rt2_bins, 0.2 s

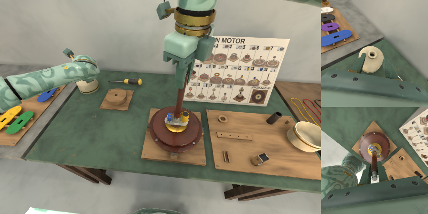R 435 -24 280, 1 0 -100, 83 -55 1, 18. L 664 435 98, 58 56 -59, 70 -72 0, 49. Base. Head 6 50. Camera 163 8 495, 64 6 -77, 10 -100 0

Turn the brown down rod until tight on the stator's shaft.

0 128 128 128 129 129 44 254 128 128 128 128 128 128 140 128 128 128 128 128
